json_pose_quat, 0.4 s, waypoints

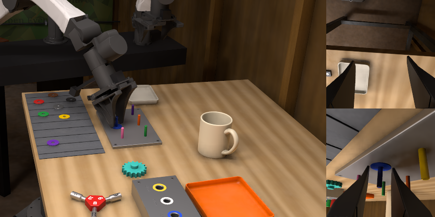R 605 -40 841, 56 26 -78, -42 91 0, 33. L 308 207 963, 0 1 -100, -1 100 1, 75. Camera 1799 -567 1493, -79 44 -42, 46 89 7
{"right": {"position": [0.605, -0.040, 0.841], "rotation": [0.321, -0.203, 0.922, 0.073], "gripper": 0.033}, "left": {"position": [0.308, 0.207, 0.963], "rotation": [0.002, -0.004, 1.000, 0.003], "gripper": 0.075}}

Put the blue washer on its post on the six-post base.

{"right": {"position": [0.604, -0.039, 0.844], "rotation": [0.319, -0.203, 0.923, 0.074], "gripper": 0.043}, "left": {"rotation": [0.003, -0.004, 1.000, 0.003]}}
